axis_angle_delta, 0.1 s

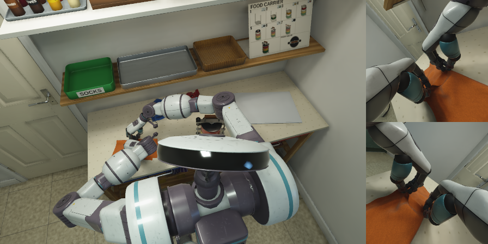R 658 246 850, -2 13 -99, -8 99 13, 0, tips 22 54 150, 29 70 154, 6 63 151. L 557 270 851, 8 10 -99, -58 -81 -13, 0, tips 22 -53 150, 29 -72 154, 6 -67 152. Base. Camera -127 113 2036, 56 -14 -81, -27 -96 -2

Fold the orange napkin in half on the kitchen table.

right position: 0.6 -0.2 -1.0; rotation: -0.99 0.16 0.00 1.1; thumb: 0.3 1.7 -0.7; index: 0.0 -1.6 -0.6; middle: 0.0 -0.1 0.0
left position: 0.6 -0.1 -1.0; rotation: -0.81 0.58 0.00 1.0; thumb: 0.2 -1.6 -0.7; index: 0.0 1.5 -0.6; middle: 0.0 0.2 -0.1
base: 0.0 0.0 0.0
